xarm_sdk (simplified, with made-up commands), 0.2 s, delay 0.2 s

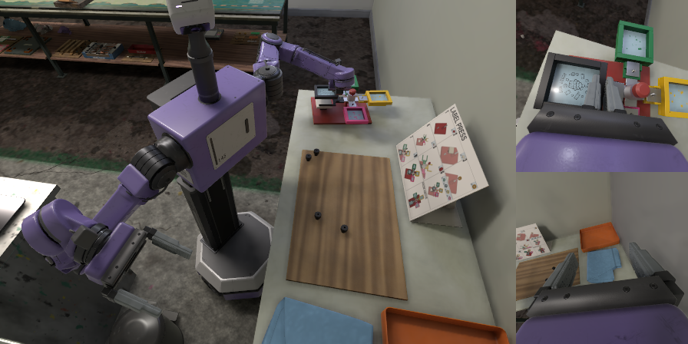R 400 -413 495, 87 34 -36, 37 -93 3, 94. L 115 696 140, -39 55 -73, 81 58 1, 12. Base. Camera 645 -428 986, -45 45 -77, 76 65 -5
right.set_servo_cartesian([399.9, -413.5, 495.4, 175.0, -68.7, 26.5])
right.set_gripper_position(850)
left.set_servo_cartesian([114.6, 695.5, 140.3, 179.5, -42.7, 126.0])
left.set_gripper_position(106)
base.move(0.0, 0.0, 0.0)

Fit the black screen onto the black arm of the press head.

right.set_servo_cartesian([400.0, -413.7, 495.1, 175.1, -68.7, 26.4])
left.set_servo_cartesian([108.7, 699.1, 125.2, 179.4, -42.8, 127.7])
left.set_gripper_position(0)
